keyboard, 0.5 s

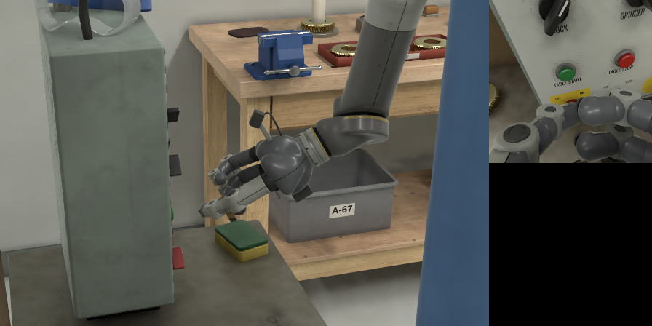R -49 615 1177, -85 51 -12, -5 15 99, 0, tips 0 0 176, 30 14 133, 0 15 132, -30 14 133. Camera 782, 0 41 91, 100 0 0

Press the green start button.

> a29 f1 s3
